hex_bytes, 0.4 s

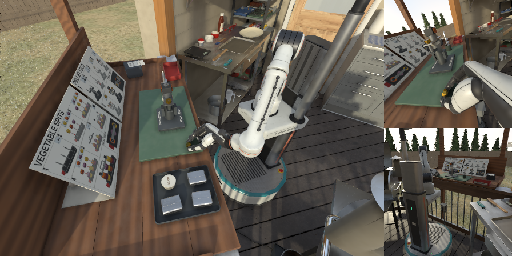R -6 670 549, -78 62 -7, -8 1 100, 10, tips 23 44 176, 22 89 178, 9 63 92, -14 60 82, -31 59 74. Base. Camera 1649, 0 71 70, 100 0 0

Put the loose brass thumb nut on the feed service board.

7E87F47E376885E882FFF800800800800800800800800800800800800800800800800800800
